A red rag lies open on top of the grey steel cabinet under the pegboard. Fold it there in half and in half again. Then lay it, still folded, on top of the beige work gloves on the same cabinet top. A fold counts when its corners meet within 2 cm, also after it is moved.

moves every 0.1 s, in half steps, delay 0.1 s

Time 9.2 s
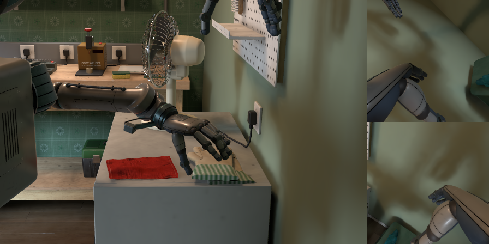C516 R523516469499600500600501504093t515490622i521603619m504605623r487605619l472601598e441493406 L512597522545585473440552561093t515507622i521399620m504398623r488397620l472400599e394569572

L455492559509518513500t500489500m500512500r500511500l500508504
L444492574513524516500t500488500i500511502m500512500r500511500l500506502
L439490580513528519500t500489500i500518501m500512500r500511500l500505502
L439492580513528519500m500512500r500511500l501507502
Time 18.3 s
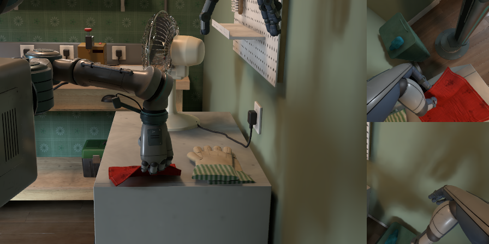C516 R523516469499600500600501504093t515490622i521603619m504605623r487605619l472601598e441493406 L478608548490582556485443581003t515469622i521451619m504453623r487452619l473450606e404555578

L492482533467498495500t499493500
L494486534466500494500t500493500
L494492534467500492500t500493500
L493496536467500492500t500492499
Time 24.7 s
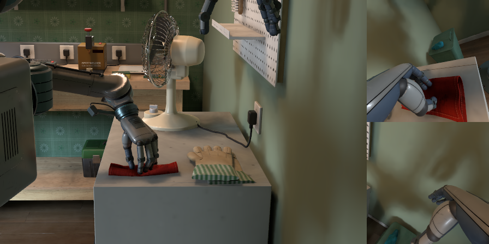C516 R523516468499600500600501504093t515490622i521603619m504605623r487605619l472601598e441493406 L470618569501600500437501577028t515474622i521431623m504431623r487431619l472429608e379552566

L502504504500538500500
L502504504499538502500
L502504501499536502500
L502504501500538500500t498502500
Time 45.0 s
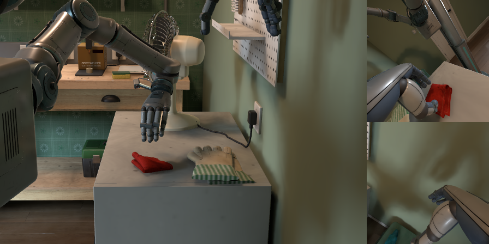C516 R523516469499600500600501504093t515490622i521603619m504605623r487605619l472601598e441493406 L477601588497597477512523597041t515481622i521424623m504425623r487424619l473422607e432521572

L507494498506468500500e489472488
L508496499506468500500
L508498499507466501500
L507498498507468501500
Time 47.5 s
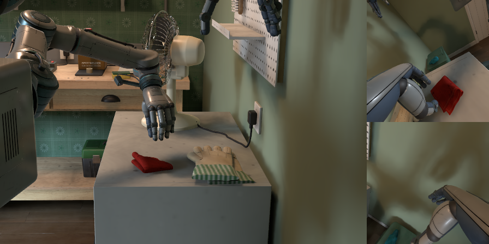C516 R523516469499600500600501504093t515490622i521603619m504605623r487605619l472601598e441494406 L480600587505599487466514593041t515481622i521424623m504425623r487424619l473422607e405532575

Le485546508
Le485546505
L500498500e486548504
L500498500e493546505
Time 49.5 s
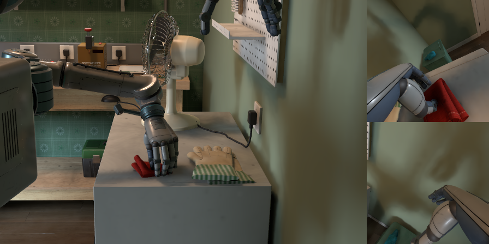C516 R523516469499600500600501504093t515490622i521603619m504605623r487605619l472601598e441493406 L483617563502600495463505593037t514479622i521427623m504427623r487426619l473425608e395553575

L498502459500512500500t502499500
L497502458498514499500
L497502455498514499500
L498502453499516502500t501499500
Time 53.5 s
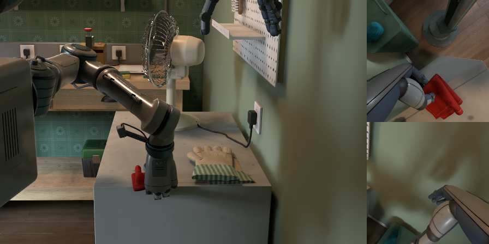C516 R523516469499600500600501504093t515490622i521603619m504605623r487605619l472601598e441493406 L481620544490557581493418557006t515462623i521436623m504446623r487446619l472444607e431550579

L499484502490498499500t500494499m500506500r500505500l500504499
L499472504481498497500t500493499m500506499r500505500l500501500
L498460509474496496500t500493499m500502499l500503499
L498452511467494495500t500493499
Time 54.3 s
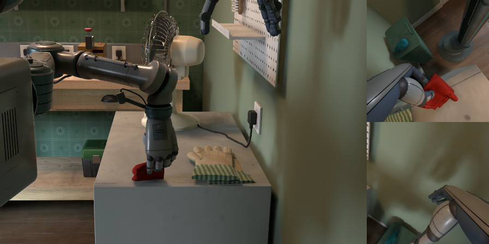C516 R523516469499600500600501504093t515490622i521603619m504605623r487605619l472601598e441493406 L481605546489584552481446582000t516456622i521439622m503448624r487451619l472449607e409549579

L520466523471482491500m501509496
L523468525474478491500t501484492i499507498
L527470526475476492500m502509496
L532474527477476493500
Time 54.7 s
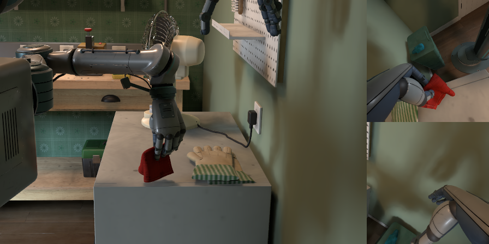C516 R523516469499600500600501504093t515490622i521603619m504605623r487605619l472601598e441493406 L486598551488594531465466587000t517456622i521439622m503448624r487451619l472448607e404550578

L535476527477474490500t500485493
L536476529479472487500
L536480531481472486500
L535484530481474486500
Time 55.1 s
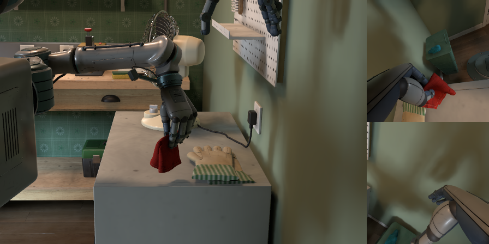C516 R523516469499600500600501504093t515490622i521603619m504605623r487605619l472601598e441493406 L495594556492599513445484582000t517456622i521439622m504448625r487451619l472448607e404552578

L535486530481474486500
L534490532483474486500
L532494530483474483500
L530496529483474483500
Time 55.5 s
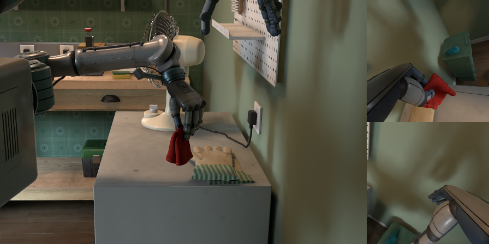C516 R523516469499600500600501504093t515490622i521603619m504605623r487605619l472601598e441493406 L502591563502600498429502571000t517456622i521439622m504448625r487451619l472448607e402555577

L530498529483474480500
L529500530484474478500
L529502530486474480500
L530502529487474478500
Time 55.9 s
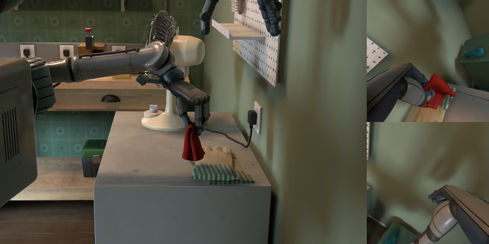C516 R523516469499600500600501504093t515490622i521603619m504605623r487605619l472601598e441493406 L510591569518598488418521554000t517456622i521439622m504448625r487451619l472448607e400559576

L531504532488474477500
L531504532488474477500
L531504532490472478500
L532504530491472477500
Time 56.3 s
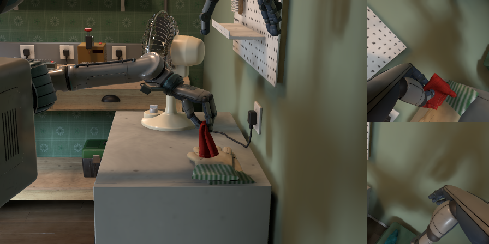C516 R523516469499600500600501504093t515490622i521603619m504605623r487605619l472601598e441493406 L517592576536592485415539534000t518456622i521439622m504448624r487451619l472448607e397564574

L534506532493474475500
L534508532494474476500
L532510530496474478500
L532512530496474478500
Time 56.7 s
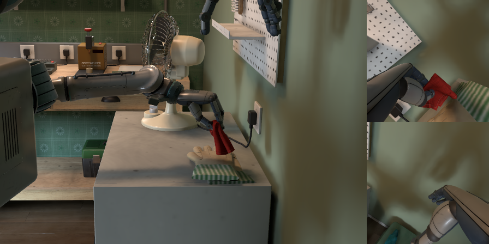C516 R523516469499600500600501504093t515490622i521603619m504605623r487605619l472601598e441493406 L525593582554583490418555515000t518456622i521439622m504448624r487451619l472448607e397570573

L527510526499476480500
L520508520499482486500
L511504509499490492500
L503502503
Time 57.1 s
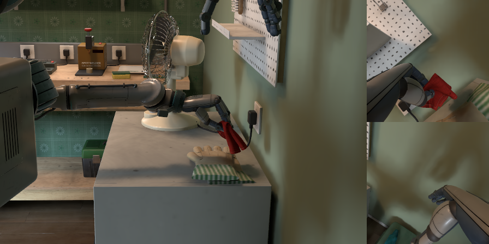C516 R523516469499600500600501504093t515490622i521603619m504605623r487605619l472601598e441493406 L530595587564577496423564504000t518456622i521439622m504448624r487451619l472448607e398573573

hold
hold
hold
L490524502501500493500
L478550504500500487500
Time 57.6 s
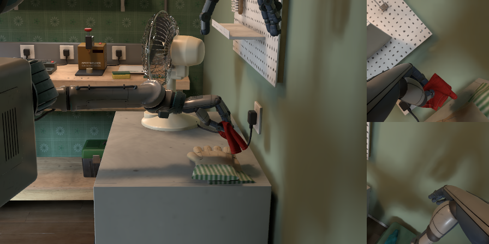C516 R523516469499600500600501504093t515490622i521603619m504605623r487605619l472601598e441493406 L529597587566575497425566504000t518456622i521439622m504449624r487451619l472448607e397576571

L465558504499500489500
L456552502499500492500e471558454
L455540500e468528467
L457528500e469506478
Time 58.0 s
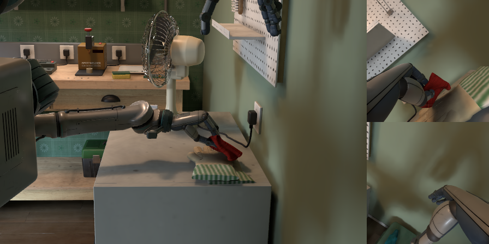C516 R523516469499600500600501504093t515490622i521603619m504605623r487605619l472601598e441493406 L521608588571571497430571503000t518456622i521439622m504448624r487451619l472448607e391590561

L473514501e479498490
L490504502e494498498
Le502498501
hold
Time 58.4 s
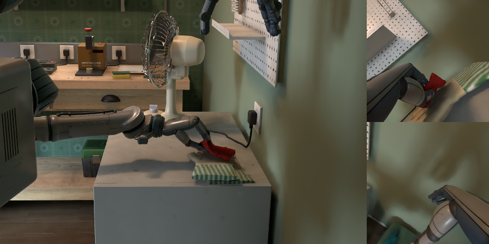C516 R523516469499600500600501504093t515490622i521603619m504605623r487605619l472601598e441493406 L518609588571571497429571503000t518456622i521439622m504448624r487451619l472448607e388589560

hold
L498498499
L497496500t499493496i500503499m500502498r500495501l499496501e496490505
L494494500t498507499i500497500m500492499r500489501l499491501e493486508
L492492501t497517500i500492500m500486499r500482500l499483501e492480509
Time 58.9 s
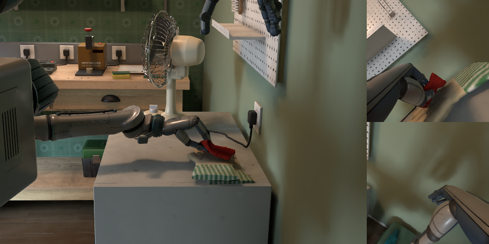C516 R523516469499600500600501504093t515490622i521603619m504605623r487605619l472601598e441493406 L517609588571571497429571503000t518456621i521439622m504448624r487448620l472446607e387588561

L489486501501502508500t497519501i500492501m500483499l500487501e487456518
L483480498501502517500m500489499l501493500
L476476500500500518500t500506500r500496499l501495500
L468472507500500516500t500501500m500499500
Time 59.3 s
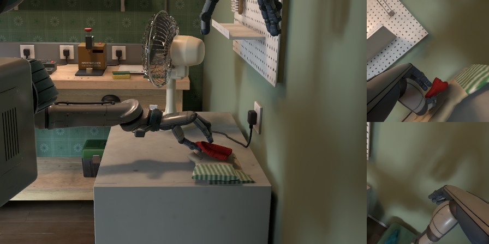C516 R523516469499600500600501504093t515490622i521603619m504605623r487605619l472601598e441493406 L514606588565576497424565504028t515474622i521431623m504431623r487432620l472432608e384575565

L458468522501500511500
L452468538500500506500
L455472561500504503500
L462476584499508502500
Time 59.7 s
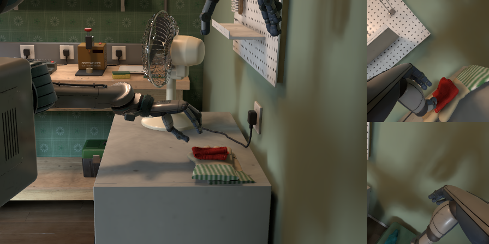C516 R523516469499600500600501504093t515490622i521603619m504605623r487605619l472601598e441493406 L504599594559581497419559504028t515474622i521430623m504431623r487430619l473429608e379569564

L479484595500512500500
L493490597500514500500
L503496582500514500500
L507498562500512500500
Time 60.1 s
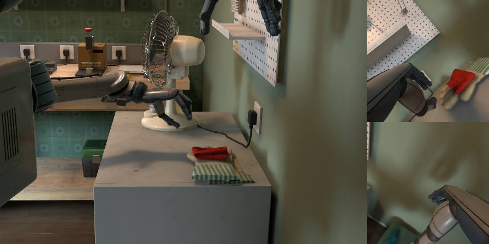C516 R523516469499600500600501504093t515490622i521603619m504605623r487605619l472601598e441493405 L500596614558581491420559512028t515474622i521430623m504431623r487430619l473429608e390571570

L505498534
hold
hold
hold
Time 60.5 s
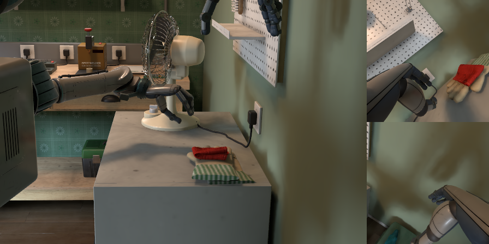C516 R523516469499600500600501504093t515490622i521603619m504605623r487605619l472601598e441493406 L501596620558581488421559515028t515474622i521430623m504431623r487430619l473429608e395570572

L516502482500500503500
L533502462502500504500
L542502452503500505500
L544502449502500507500
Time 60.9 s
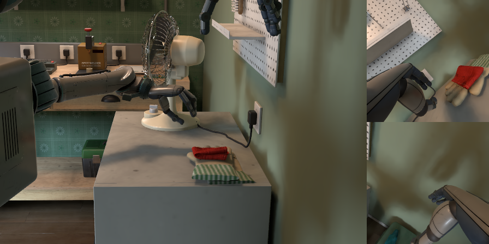C516 R523516469499600500600501504093t515490622i521603619m504605623r487605619l472601598e441493406 L505596615556582489420557515028t515474622i521430623m504431623r487430619l473429608e394569572

L544502449500500506500
L546504450500500506500
L543508453500500506500
L543510450502500504500
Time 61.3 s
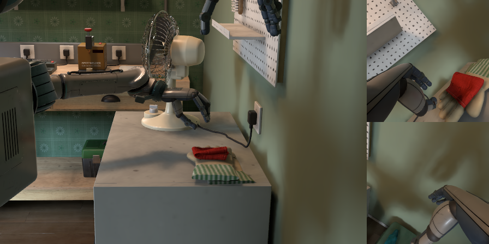C516 R523516469499600500600501504093t515490622i521603619m504605623r487605619l472601598e441493406 L515597604552585490417553516028t515474622i521430623m504431623r487430619l473429608e397565574

L543514450502500504500
L541520453
L534528461500500503500
L526534470
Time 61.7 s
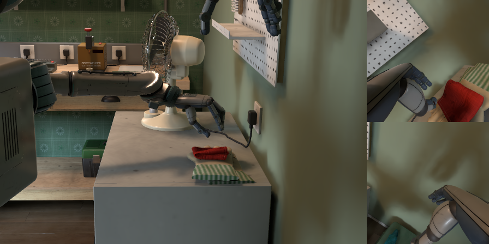C516 R523516469499600500600501504093t515490622i521603619m504605623r487605619l472601598e441493406 L524600594550586490415551516028t515474622i521430623m504431623r487430619l473429608e401562576

L516536482
L508530491
L505518494
L504504493
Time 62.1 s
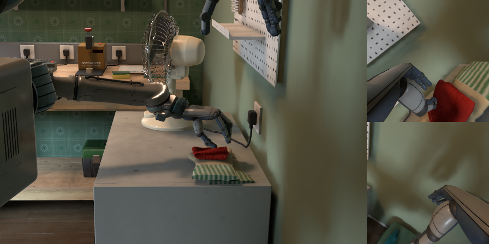C516 R523516469499600500600501504093t515490622i521603619m504605623r487605619l472601598e441493406 L527607590549587490415550516028t515474622i521430623m504431623r487430619l473429608e403564576

L504500493
L507500492
L507500492
L507496492
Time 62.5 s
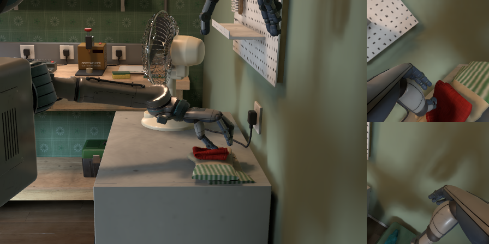C516 R523516469499600500600501504093t515490622i521603619m504605623r487605619l472601598e441493406 L528608588549587490415550516028t515474622i521430623m504431623r487430619l473429608e404564577

L504480495
L498464499
L489460509
L480464523500500497500
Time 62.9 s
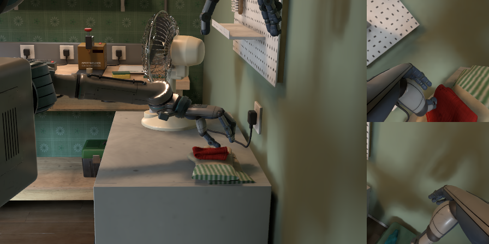C516 R523516469499600500600501504093t515490622i521603619m504605623r487605619l472601598e441493406 L528602588549587491415550516028t515474622i521430623m504431623r487430619l473429608e403561577

L469474536498500496500
L459482547498500496500e475524489
L454488553498500496500
L452492556500500494500
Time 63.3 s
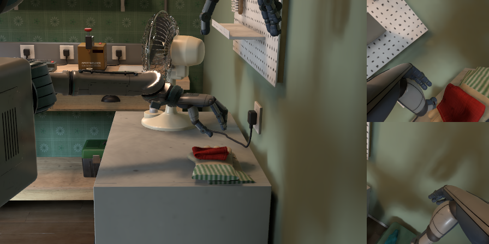C516 R523516469499600500600501504093t515490622i521603619m504605623r487605619l472601598e441493406 L521597596552585490416553516028t515474622i521430623m504431623r487430619l473429608e398565575

L449494559500500494500
L446496562498500496500
L445498564498500496500
L448498563500500494500
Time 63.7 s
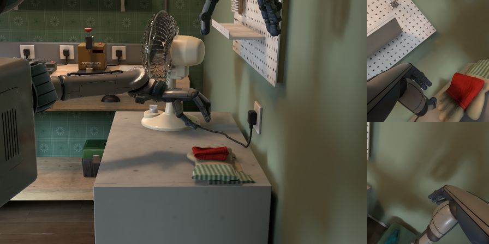C516 R523516469499600500600501504093t515490622i521603619m504605623r487605619l472601598e441493406 L510596609555583489419556516028t515474622i521430623m504431623r487430619l473429608e395569572

L454500556500500494500
L463500542498500496500
L482500521
L495500506
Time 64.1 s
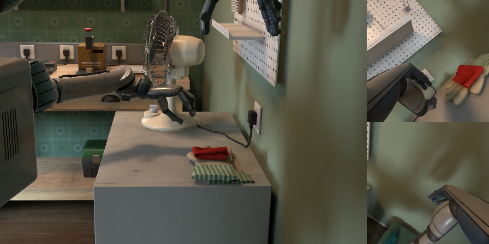C516 R523516469499600500600501504093t515490622i521603619m504605623r487605619l472601598e441493406 L501596620558581488421559515028t515474622i521430623m504431623r487430619l473429608e395571572

hold
hold
L514500483502500501500
L529500467500500503500
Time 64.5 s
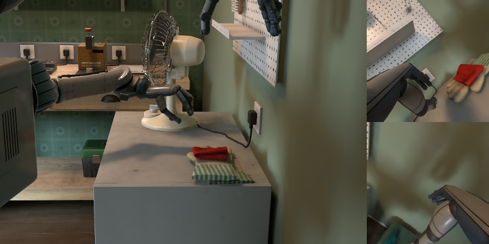C516 R523516469499600500600501504093t515490622i521603619m504605623r487605619l472601598e441493406 L502596619558581489421559515028t515474622i521430623m504431623r487430619l473429608e395570572

L537502458500500503500
L539502455502500504500
L541502453
L539504455500500503500
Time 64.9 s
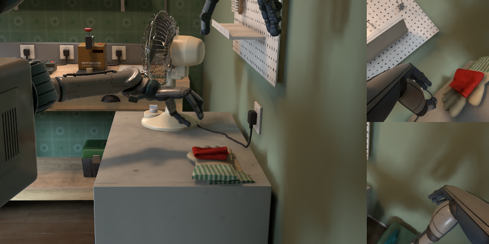C516 R523516469499600500600501504093t515490622i521603619m504605623r487605619l472601598e441493406 L510596609555583489419556516028t515474622i521430623m504431623r487430619l473429608e395568573

L539504455500500503500
L539506455500500503500
L538510453500500503500
L538512453500500503500
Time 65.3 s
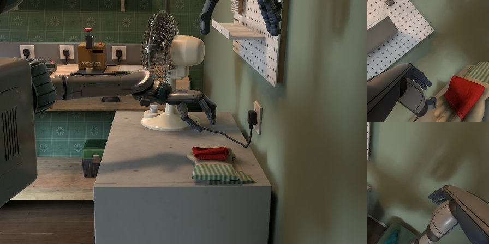C516 R523516469499600500600501504093t515490622i521603619m504605623r487605619l472601598e441493406 L519598599553584489418554516028t515474622i521430623m504431623r487430619l473429608e397566574

L538516456500500503500
L535522459
L527530468502500501500
L518534479
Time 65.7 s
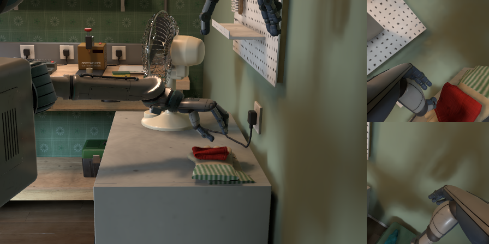C516 R523516469499600500600501504093t515490622i521603619m504605623r487605619l472601598e441493406 L526603591552585490417553516028t515474622i521430623m504431623r487430619l473429608e401564576

L509532489
L504526495
L500514497
hold
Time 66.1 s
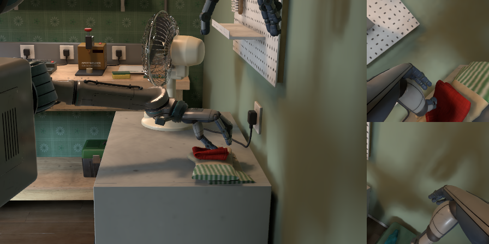C516 R523516469499600500600501504093t515490622i521603619m504605623r487605619l472601598e441493406 L527608589552585490417553516028t515474622i521430623m504431623r487430619l473429608e402567576

L500500500
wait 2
L503502497
L507502492
L508502488
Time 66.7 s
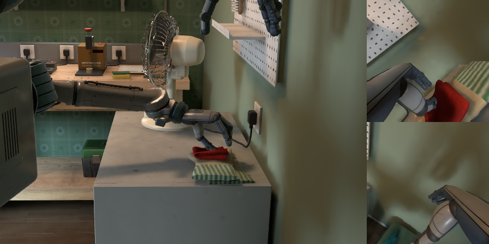C516 R523516469499600500600501504093t515490622i521603619m504605623r487605619l472601598e441493406 L528608588552585490417553516028t515474622i521430623m504431623r487430619l473429608e403566576

L506502490
L506500490
L506500490
hold
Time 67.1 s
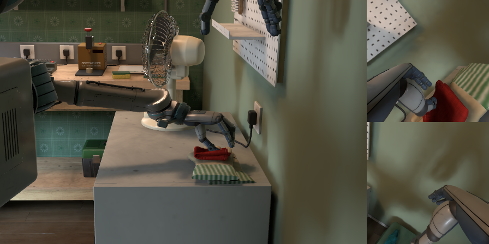C516 R523516469499600500600501504093t515490622i521603619m504605623r487605619l472601598e441493406 L529608586552585490417553516028t515474622i521430623m504431623r487430619l473429608e403566576

hold
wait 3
L498500506
L492500512
L490500515
